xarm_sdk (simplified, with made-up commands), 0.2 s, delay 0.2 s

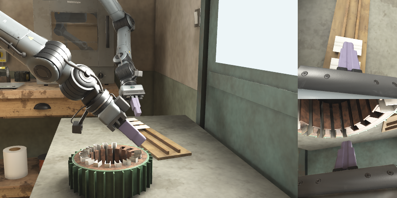R 509 -314 110, 62 34 -71, -49 87 0, 0. L 340 115 76, 49 -51 -71, -73 -69 0, 0. Base. Camera 785 -1033 353, -32 93 -18, 94 33 1
right.set_servo_cartesian([509.4, -314.0, 110.0, -179.6, 45.1, -150.4])
right.set_gripper_position(0)
left.set_servo_cartesian([339.6, 115.1, 76.3, -179.9, -45.0, -46.6])
left.set_gripper_position(0)
base.move(0.0, 0.0, 0.0)

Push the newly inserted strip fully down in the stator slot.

right.set_servo_cartesian([509.0, -314.3, 96.3, -179.5, 45.1, -150.4])
left.set_servo_cartesian([339.5, 115.0, 76.3, -179.9, -45.0, -46.6])
